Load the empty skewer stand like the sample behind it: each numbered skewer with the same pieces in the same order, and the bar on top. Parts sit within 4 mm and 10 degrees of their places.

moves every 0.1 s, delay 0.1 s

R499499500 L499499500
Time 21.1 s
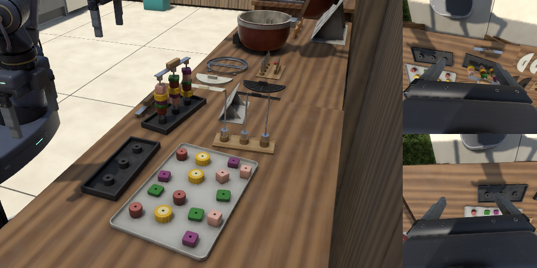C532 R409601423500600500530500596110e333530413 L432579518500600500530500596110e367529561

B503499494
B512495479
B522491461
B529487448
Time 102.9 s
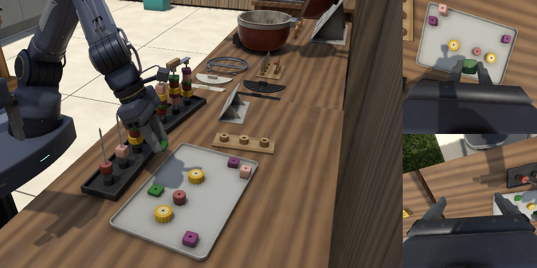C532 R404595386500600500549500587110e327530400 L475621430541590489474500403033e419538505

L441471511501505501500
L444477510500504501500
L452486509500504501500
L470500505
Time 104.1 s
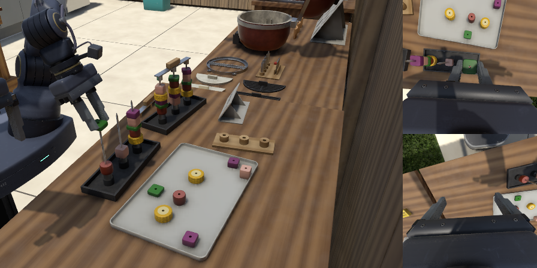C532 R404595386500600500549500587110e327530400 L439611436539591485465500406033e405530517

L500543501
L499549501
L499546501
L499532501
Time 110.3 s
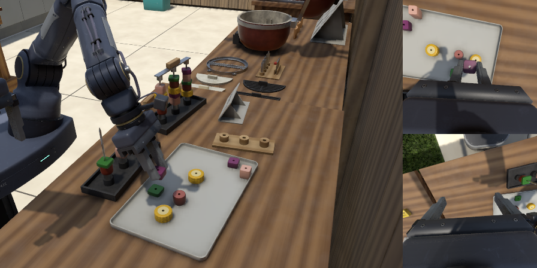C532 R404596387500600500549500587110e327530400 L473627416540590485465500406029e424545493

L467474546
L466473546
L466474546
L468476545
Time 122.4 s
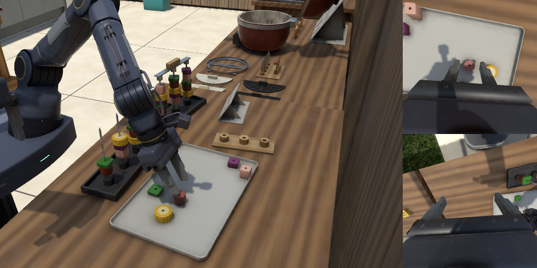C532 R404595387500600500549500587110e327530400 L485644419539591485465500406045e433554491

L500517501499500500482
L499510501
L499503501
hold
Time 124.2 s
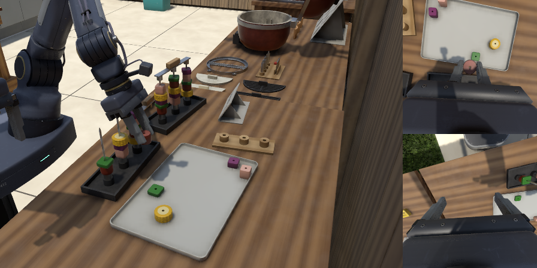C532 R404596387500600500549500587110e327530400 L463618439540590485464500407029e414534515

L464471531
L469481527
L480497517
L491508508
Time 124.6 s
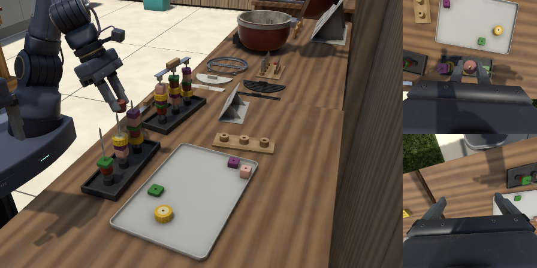C532 R404595387500600500549500587110e327530400 L448606452540590485464500407029e400529531

L497509502
L499503501
hold
hold
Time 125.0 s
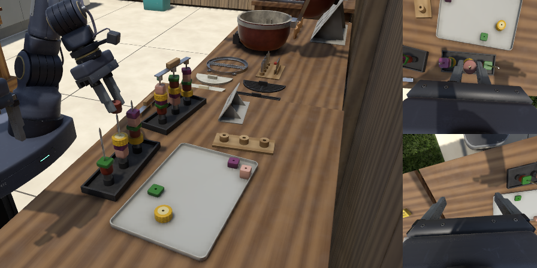C532 R404596387500600500549500587110e327530400 L446608454539591485464500407029e399529532

L500507500
L500518500
L499535501
L499546501
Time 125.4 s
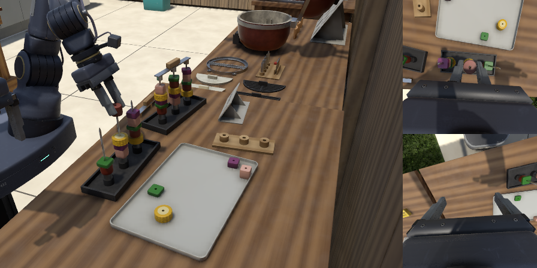C532 R404595387500600500549500587110e327530400 L446612454539591485464500407029e400529531

L499535501
L499517500
L499505501
hold
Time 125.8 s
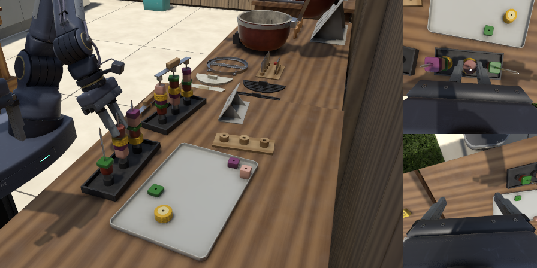C532 R404596387500600500549500587110e327530400 L446626454539591485464500407029e405530526

hold
hold
L499499500500500500515
hold
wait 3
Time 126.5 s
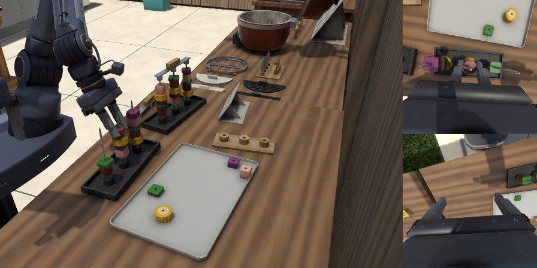C532 R404595387500600500549500587110e327530400 L446627454539591485464500407029e405530525

L500499501
L500491501
L501477500500498500500
L504468496500491500500
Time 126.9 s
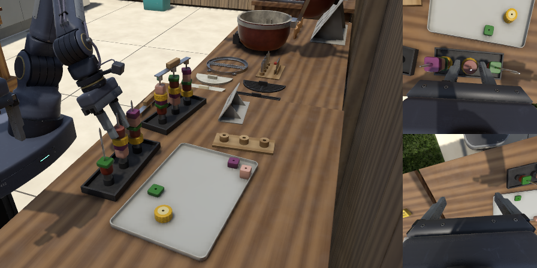C532 R404596387500600500549500587110e327530400 L446625454539591485464500407044e405530526

L511467490500481500500
L517478483500471500500
L521498480500464500500
L523513478500459499500
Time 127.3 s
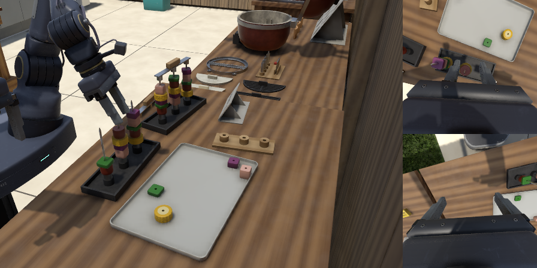C532 R404595387500600500549500587110e327530400 L450613450541591496490500401044e406530522

L523523478500458499500
L522528478500458499500
L521531478500458499500
L520534477500459499500
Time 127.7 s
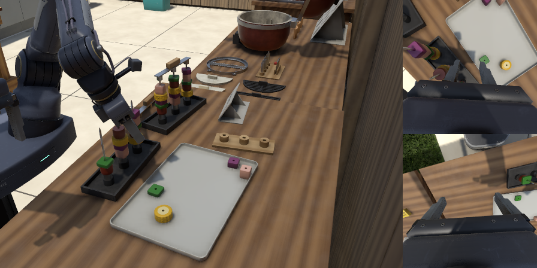C532 R404596386500600500549500587110e327530400 L460622440536591521549500413044e416538496

L519537479499462500500
L515535484499470500500
L509529490500481499500
L504519495500491499500
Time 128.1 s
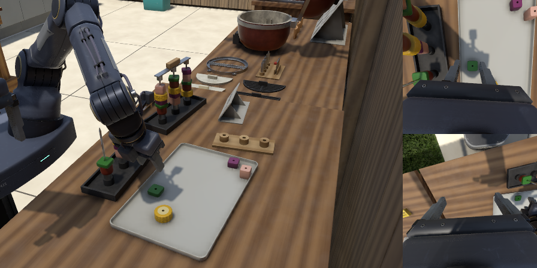C532 R404596386500600500549500587110e327530400 L468637431520591537588501452044e424556475

hold
L500501501
hold
hold
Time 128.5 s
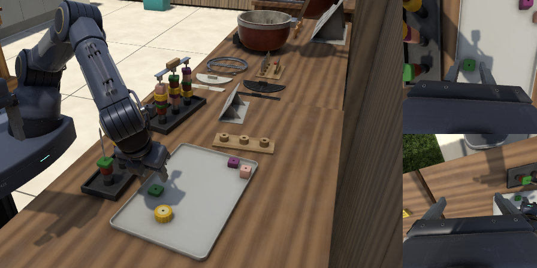C532 R404595387500600500549500587110e327530400 L469642429517591539591500459044e426561471

L500512501499502500497
L500524501500503500500
L500526501500503500500
L500519501
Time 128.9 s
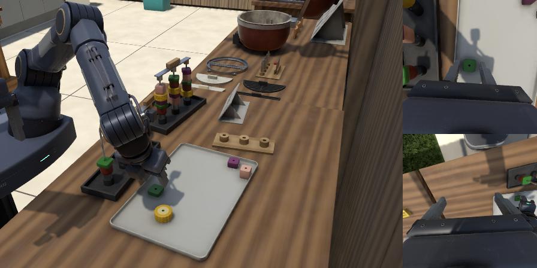C532 R404595387500600500549500587110e327530400 L469648429518591538590500457043e426562471

L499509502
L499502501
hold
L500499501500500500491
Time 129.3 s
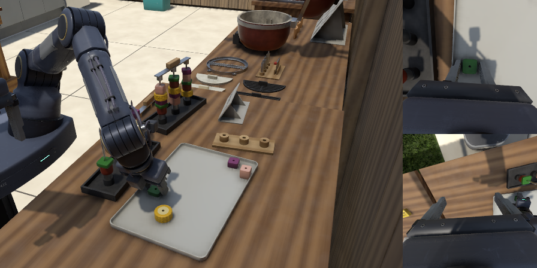C532 R404596386500600500549500587110e327530400 L469653429519591538590500456041e427564470

hold
hold
hold
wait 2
L498484502500501500500
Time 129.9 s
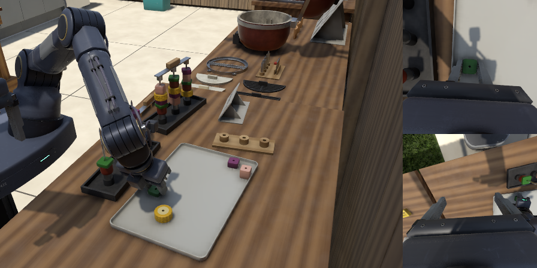C532 R404596386500600500549500587110e327530400 L470653429519591538590500456033e427564470

L497467503500504500500
L493451508500513500500
L488443515500523500500
L482444520500532500500
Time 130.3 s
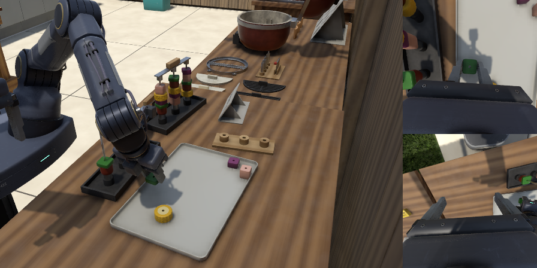C532 R404596386500600500549500587110e327530400 L468641431522591536585500448033e424556475

L479451524500539500500
L476457525500543500500
L476462526500543500500
L475467525500543501500
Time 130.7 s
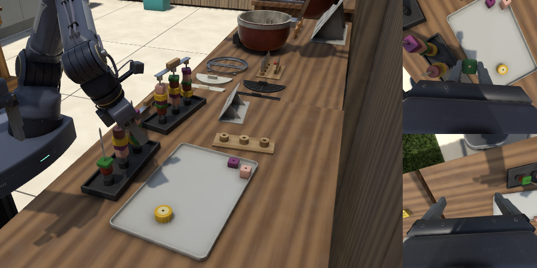C532 R404596387500600500549500587110e327530400 L460619440538591518544500410033e414537499

L474469525500543500500
L476477523501539500500
L478487520501534500500
L486502512500521501500
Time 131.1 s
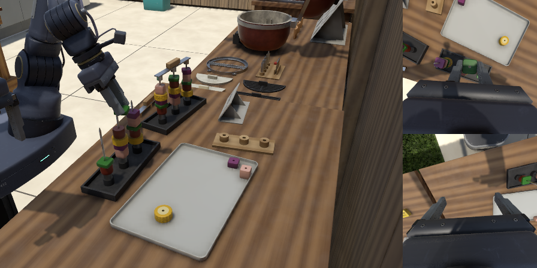C532 R404595387500600500549500587110e327530400 L449606451542590493484500401033e403529526

L494511505500509501500
L499509501
L499503501
L499500501500500500500
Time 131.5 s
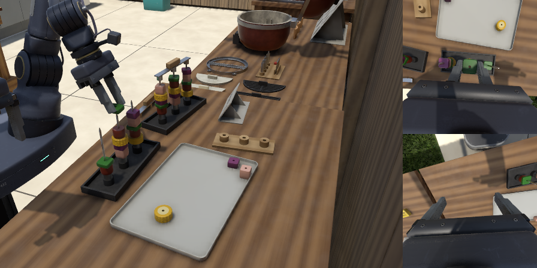C532 R404596387500600500549500587110e327530400 L446609454539591485464500407033e399529532

hold
L499501500
L499507501
L499515501
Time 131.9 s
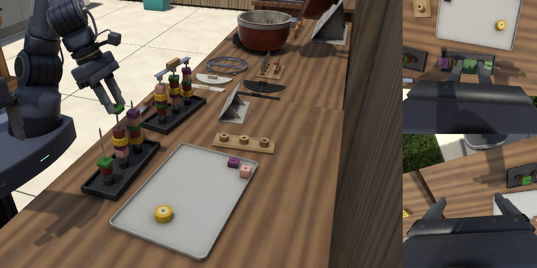C532 R404595387500600500549500587110e327530400 L446609454539591485464500407033e399529532

L500522501
L499525500
L499520500
L499512501
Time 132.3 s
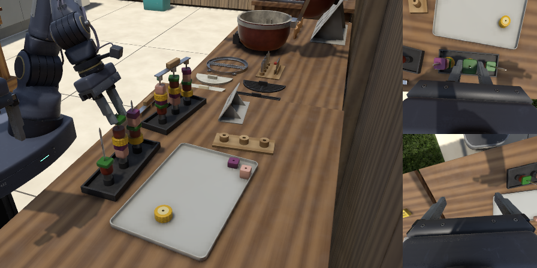C532 R404595387500600500549500587110e327530400 L446618454539591485464500407033e402529529

L499505501
hold
hold
L499499501500500500512
hold
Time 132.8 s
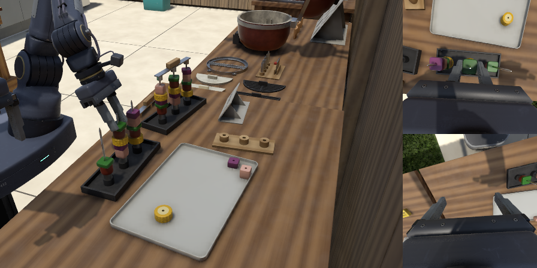C532 R404595387500600500549500587110e327530400 L446621454539591485464500407033e403530528

hold
hold
hold
hold
L501493500
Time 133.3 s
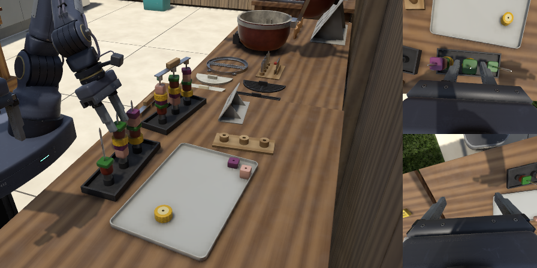C532 R404595387500600500549500587110e327530400 L446621454539591485464500407045e403530528

L505481500
L516476501
L532480502500499499500
L546492502500498500500
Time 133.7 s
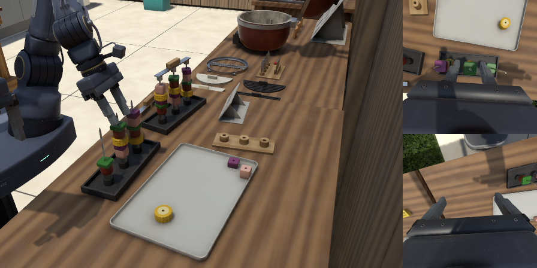C532 R404595387500600500549500587110e327530400 L449615454539591485464500407045e402529530

L552505502500497500500
L556514502500497500497
L555519502500498499500
L554522502500498499500
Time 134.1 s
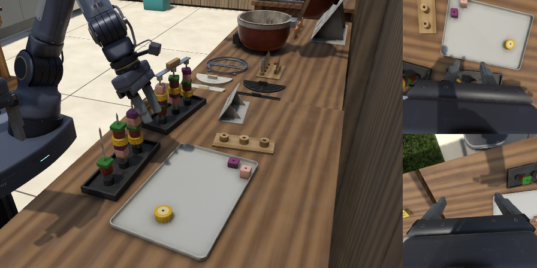C532 R404596387500600500549500587110e327530400 L468615454539591487467500405045e411533524

L553523502499498499500
L554524502499498499500
L553524502500498499500
L553525502500498499500
